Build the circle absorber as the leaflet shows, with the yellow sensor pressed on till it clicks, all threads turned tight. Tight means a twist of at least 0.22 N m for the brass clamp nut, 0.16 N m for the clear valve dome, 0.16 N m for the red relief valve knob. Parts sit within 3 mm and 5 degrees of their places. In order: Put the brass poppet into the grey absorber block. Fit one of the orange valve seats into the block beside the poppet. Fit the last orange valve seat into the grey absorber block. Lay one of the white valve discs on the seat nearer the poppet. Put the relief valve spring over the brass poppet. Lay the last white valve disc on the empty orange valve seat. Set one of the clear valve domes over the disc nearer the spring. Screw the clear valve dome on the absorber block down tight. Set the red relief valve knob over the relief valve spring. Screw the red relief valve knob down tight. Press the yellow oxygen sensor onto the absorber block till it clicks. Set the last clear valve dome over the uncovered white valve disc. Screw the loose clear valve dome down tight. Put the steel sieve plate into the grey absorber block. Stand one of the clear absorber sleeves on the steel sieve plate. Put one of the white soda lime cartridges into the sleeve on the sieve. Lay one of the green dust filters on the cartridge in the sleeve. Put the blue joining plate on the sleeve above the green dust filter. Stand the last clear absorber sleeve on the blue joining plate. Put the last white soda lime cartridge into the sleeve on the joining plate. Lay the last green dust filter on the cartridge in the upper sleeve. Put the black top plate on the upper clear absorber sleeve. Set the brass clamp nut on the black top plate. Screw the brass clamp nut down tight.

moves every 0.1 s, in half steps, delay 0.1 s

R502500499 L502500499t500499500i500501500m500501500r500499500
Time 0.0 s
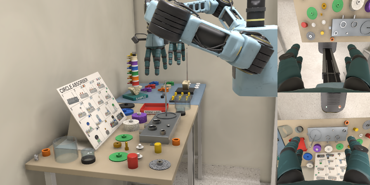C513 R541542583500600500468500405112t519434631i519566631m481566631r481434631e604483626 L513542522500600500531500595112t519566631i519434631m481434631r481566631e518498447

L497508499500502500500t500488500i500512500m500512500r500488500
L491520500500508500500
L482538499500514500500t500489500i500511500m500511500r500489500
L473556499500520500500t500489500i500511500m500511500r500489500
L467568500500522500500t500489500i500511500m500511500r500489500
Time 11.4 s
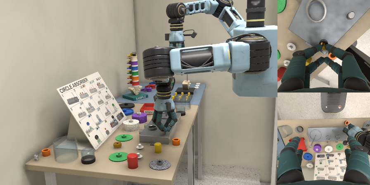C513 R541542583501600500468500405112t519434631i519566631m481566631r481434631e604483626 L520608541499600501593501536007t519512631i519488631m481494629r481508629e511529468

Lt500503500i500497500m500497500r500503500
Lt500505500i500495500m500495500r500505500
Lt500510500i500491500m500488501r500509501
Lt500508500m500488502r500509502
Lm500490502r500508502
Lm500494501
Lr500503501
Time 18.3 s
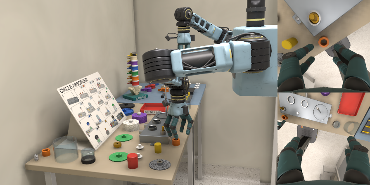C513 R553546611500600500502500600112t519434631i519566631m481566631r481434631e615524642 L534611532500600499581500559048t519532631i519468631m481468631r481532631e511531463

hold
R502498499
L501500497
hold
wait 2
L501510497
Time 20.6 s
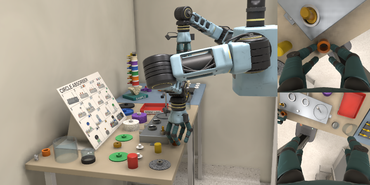C513 R554545612500600500498500600112t519434631i519566631m481566631r481434631e615524642 L534619532500600500581501559028t519522631i519478631m481482630r481518630e512535465

L501492497t500491498i500514496m500507498r500493498
L501478497
L501460497e497476493
L501438497r500499500e496462491
L503420497
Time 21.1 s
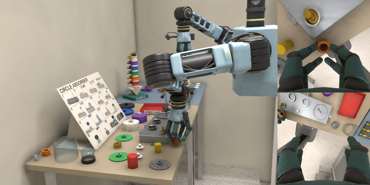C513 R554545612500600500498500600112t519434631i519566631m481566631r481434631e615524642 L534616532500600500580500559027t519521631i519478631m481490627r481509627e512533464

L504408498
L501404497
L501412497
L501424497
L501440497
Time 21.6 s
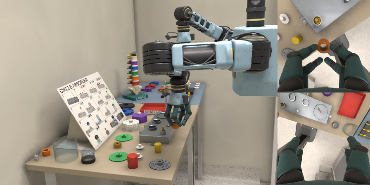C513 R554545612500600500498500600112t519434631i519566631m481566631r481434631e615524642 L534597532499600500581500559027t519521631i519478631m481491627r481509627e511522461

L501454497
L501472497
hold
hold
hold
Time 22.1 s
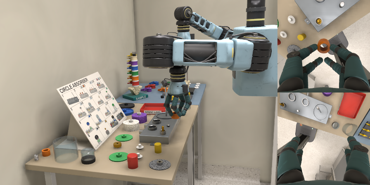C513 R554545612500600500498500600112t519434631i519566631m481566631r481434631e615524642 L534589532500600500580500559027t519521631i519478631m481491627r481509627e511520460

hold
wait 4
B503497501
B512490504
B521483507
B523481508
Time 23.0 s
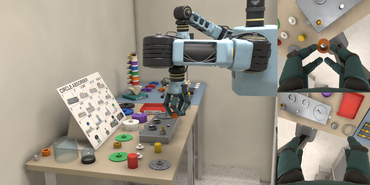C513 R550544615500600501497499600112t519434631i519566631m481566631r481434631e610524647 L531589535499600500580500560027t519521631i519478631m481491627r481509627e509520464

B515487506
L502500499 B509496502
B512501500
B522501499
B534500500
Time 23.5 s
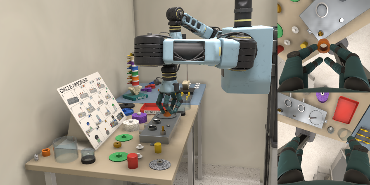C513 R544544620499600500496500600112t519434631i519566631m481566631r481434631e605523652 L526589540499600500579501561027t519521631i519478631m481491627r481509627e505520467

B543500500
B550500499
B553500499
B553500500
B548500500
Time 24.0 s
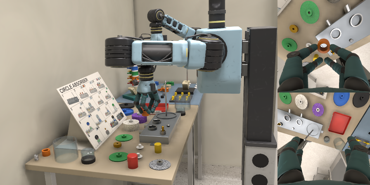C513 R519545629500600500497500600112t519434631i519566631m481566631r481434631e583524658 L501590548500600499579500561027t519521631i519478631m481491627r481509627e483520475

B542500500
B533500499
B523500500
B511500500
hold
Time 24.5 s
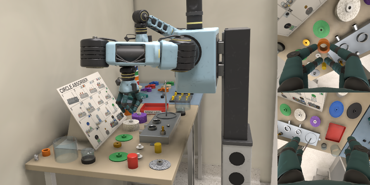C513 R502545634500600500497500600112t519434631i519566631m481566631r481434631e565523665 L484590554500600500579500561027t519521631i519478631m481491627r481509627e464520481

hold
hold
hold
hold
hold
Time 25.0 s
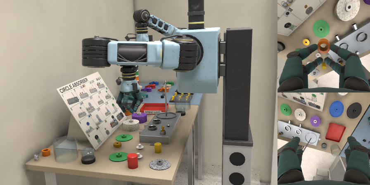C513 R502545634500600500497500600112t519434631i519566631m481566631r481434631e564524665 L484590553500600500579500561027t519521631i519478631m481491627r481509627e463520481

hold
hold
hold
hold
hold
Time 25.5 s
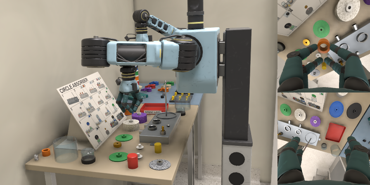C513 R503545634500600500497500600112t519434631i519566631m481566631r481434631e564524665 L484589553500600500579500561027t519521631i519478631m481491627r481509627e463520481

L518506501500508500500
L539514504500518500500
L565522507500530500500
L580530511500536500500
L592534513502542499500
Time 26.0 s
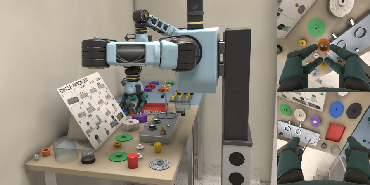C513 R503545634500600500497500600112t519434631i519566631m481566631r481434631e564524665 L492593554499600499587501549027t519521631i519478631m481491627r481509627e463521486

L592538513502544499500
L582542511502542499500
L563546508502536499500
L539546504499526498500
L520540500500516500500
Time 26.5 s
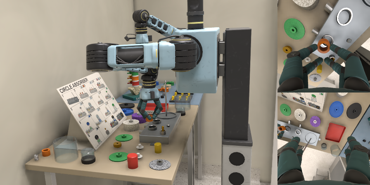C513 R503545634500600500497500600112t519434631i519566631m481566631r481434631e563524665 L507601557500600500597500525027t519521631i519478631m481491627r481509627e464526496

L508526498500508500500
L503514497502504499500
hold
L501500497
hold
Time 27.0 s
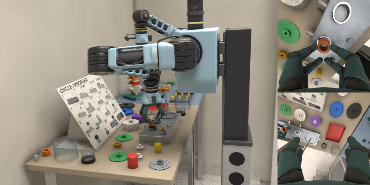C513 R503545634500600500497500600112t519434631i519566631m481566631r481434631e563524665 L508605557500600500598500520027t519521631i519478631m481491627r481509627e464529498

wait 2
L504500498
L504502498
L504506498
L504510498
L501512497
L501512497
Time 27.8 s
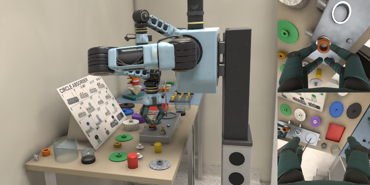C513 R503545634500600500497500600112t519434631i519566631m481566631r481434631e563524665 L509607557500600500598500520027t519521631i519478631m481491627r481509627e465529499

L501512497
L501510497
L501510497
L501510497
L501508497
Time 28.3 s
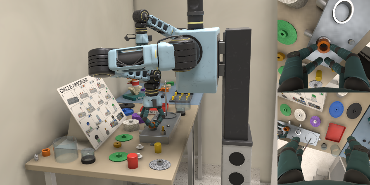C513 R503545634500600500497500600112t519434631i519566631m481566631r481434631e563524665 L509609557500600500598500520027t519521631i519478631m481491627r481509627e465531499

L501506497
L501504497
L501504497
hold
hold
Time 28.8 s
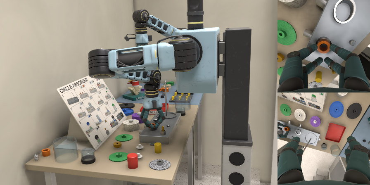C513 R503545634500600500497500600112t519434631i519566631m481566631r481434631e563524665 L509610557500600500598500520027t519521631i519478631m481491627r481509627e465531499

hold
Lt500493498i500510497
Lt500498499i500503499
Lt500501500i500499500m500499500r500501500
Lt500503500i500497500m500497500r500503500
Lt500505500i500495500m500494501r500506501
Lt500511500i500489500m500483503r500517503
Lt500508500i500492500m500483503r500518503
Li500496500m500485503r500515503
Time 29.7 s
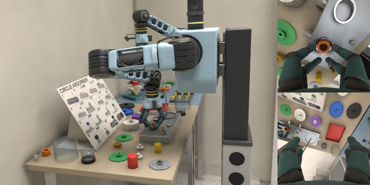C513 R503545634500600500497500600112t519434631i519566631m481566631r481434631e563524665 L509610557500600500598500520042t519529631i519471631m481482629r481518629e465531499

Lt500501500m500491501r500509501
Lm500495501r500505501
hold
Lm500498500
hold
Lm500499500r500501500
hold
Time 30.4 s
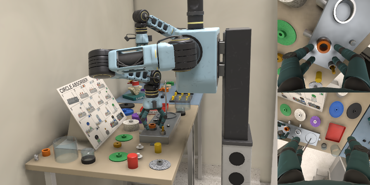C513 R503545634500600500497500600112t519434631i519566631m481566631r481434631e563524665 L509610557500600500598500520047t519532631i519468631m481469631r481531631e465531499

hold
L501474497t500498500i500503500m500503500r500497500
L501452497498496501500t500495500i500508499m500508499r500491499
L498438490498482501500t500499500i500502500m500502500r500497500
L494440483496468500500t500495500i500507499m500507499r500493499
L487448473495458498500t500500501i500498500m500498500r500503500
L482454466495452498500
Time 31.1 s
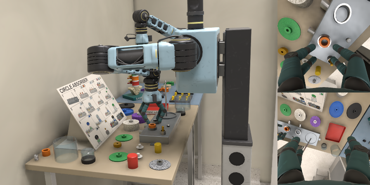C513 R503545634500600500497500600112t519434631i519566631m481566631r481434631e563524665 L508602556500600499596500527040t519529631i519473631m481473631r481526631e464527497

L477458460495450498500t500502500i500497501
L473462460495450498500m500498501
L470466459494452496500
L468468460494452496500
L465470459496452495500e503478439
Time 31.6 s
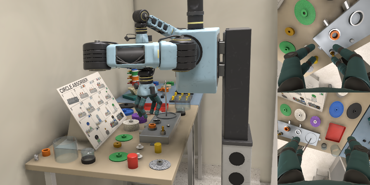C513 R503545634500600500497500600112t519434631i519566631m481566631r481434631e564524665 L503593548503600496579500562042t519529631i519471631m481471631r481529631e463523484

L463472458496450495500e506482436
L461476459496450495500
L461478459496450495500
L457478460496452495500
L456480461496452495500
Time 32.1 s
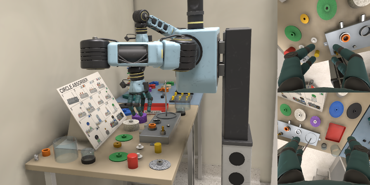C513 R503545634500600500497500600112t519434631i519566631m481566631r481434631e564523665 L494587540508600495552500585042t519529631i519471631m481471631r481529631e464520470

L455482464497452495500
L453482465497450495500
L450484468498450496500
L450486468498450496500
L448488469498452496500
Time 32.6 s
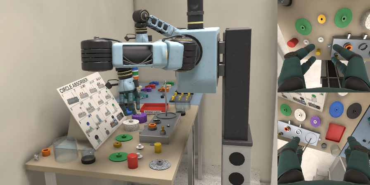C513 R502545634500600500497500600112t519434631i519566631m481566631r481434631e564523665 L484584533514599498519500598042t519529631i519471631m481471631r481529631e468520458

L448490469499452494500
L447490472499452494500
L446492474500452496500
L444492475500450496500
L444494475502450495500e518494472
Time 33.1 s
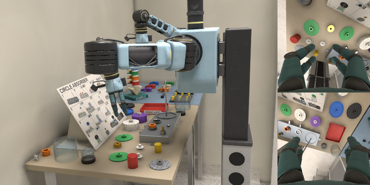C513 R502545634500600500497500600112t519434631i519566631m481566631r481434631e564523665 L473582528518598503484500599042t519529631i519471631m481471631r481529631e472520450

L445494477502450495500e517494475
L445496477503452497500e516496477
L444496480503452497500e513502481
L444498480503452497500e510504484
L442498480503450497500
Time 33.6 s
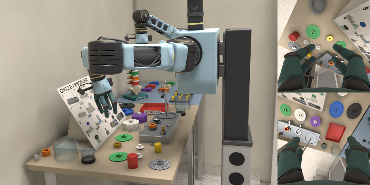C513 R502545634500600500497500600112t519434631i519566631m481566631r481434631e563524665 L461581524519598511450500587042t519529631i519471631m481471631r481529631e475520445

L443500482503450497500
L443500482503450497500
L444502484505452497500
L443502487505452497500
L443504487505452497500
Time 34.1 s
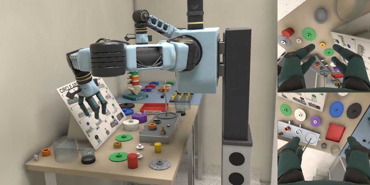C513 R502545634500600500497500600112t519434631i519566631m481566631r481434631e564524665 L449581521517597520423500564042t519529631i519471631m481471631r481529631e477521442

L443504487505450497500
L444506488505450497500
L443506491506450499500
L444508493504452500500
L444510493504452500500
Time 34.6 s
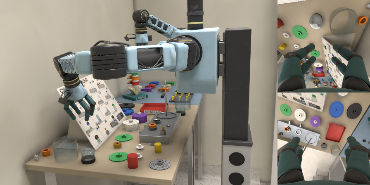C513 R502545634500600500497500600112t519434631i519566631m481566631r481434631e564524665 L436582519510595529406500533042t519529631i519471631m481471631r481529631e477522442

L445512495504450500500
L444512497507450501500
L445514499507450501500
L445514501507452501500
L446518503505452502500
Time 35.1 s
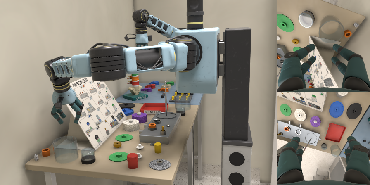C513 R502545634500600500497500600112t519434631i519566631m481566631r481434631e564524665 L424585518499594534400500498042t519529631i519471631m481471631r481529631e476524444

L447520505505450502500e487502519
L448520506505450502500e487500519
L449522508506450504500e484502523
L450524510506450504500e483504525
L452526511506450504500
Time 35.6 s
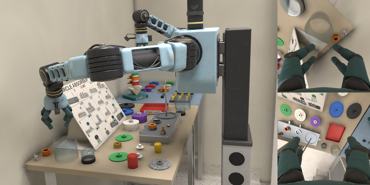C513 R502545634500600500497500600112t519434631i519566631m481566631r481434631e564524665 L412589520486593535407500463042t519529631i519471631m481471631r481529631e473524448

L454528515504450505500
L455530517504452505500
L457534517504452505500
L460536518505452506500
L461536520505450506500
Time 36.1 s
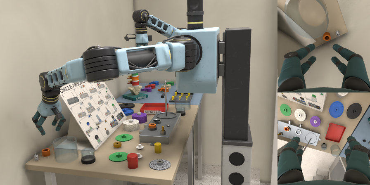C513 R502545634500600500497500600112t519434631i519566631m481566631r481434631e564523665 L402596523472591531426500433042t519529631i519471631m481471631r481529631e469526454

L465540519503450507500
L467542520503450505500
L474540516503456505500
L480538514503460505500
L489532510502470504500
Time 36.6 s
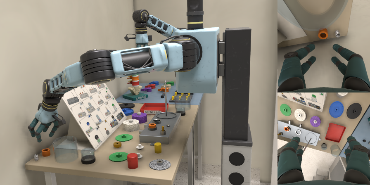C513 R502545634500600500497500600112t519434631i519566631m481566631r481434631e564523665 L394604527460589521453500412042t519529631i519471631m481471631r481529631e466530464

L494524507502476504500
L499514503
hold
hold
hold
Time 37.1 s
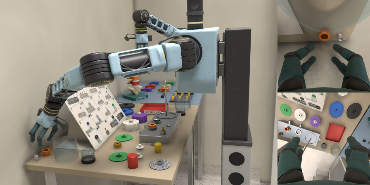C513 R502545634500600500497500600112t519434631i519566631m481566631r481434631e564523665 L392608528456588517465500406042t519529631i519471631m481471631r481529631e465531467

L505512496
L505524496
L505536496
L505538496
L503536497
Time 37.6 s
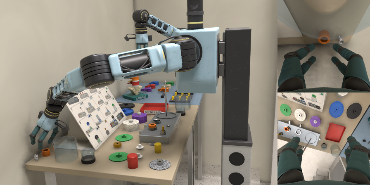C513 R502545634500600500497500600112t519434631i519566631m481566631r481434631e564523665 L393612528456588516464500407042t519529631i519471631m481471631r481529631e465534467

L504528498
L502516499
hold
hold
Lt500494501i500506500m500506500r500495501
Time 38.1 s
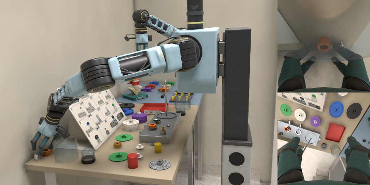C513 R502545634500600500497500600112t519434631i519566631m481566631r481434631e564523665 L393617528456588517464500407042t519529631i519471631m481471631r481529631e465536468

Lt500498500i500503499m500503499r500499500
Lt500495499i500508498m500508498r500493499
Lt500494500i500505500m500505500r500495500
Lt500495500
Lt500499501i500500501m500503501r500496501
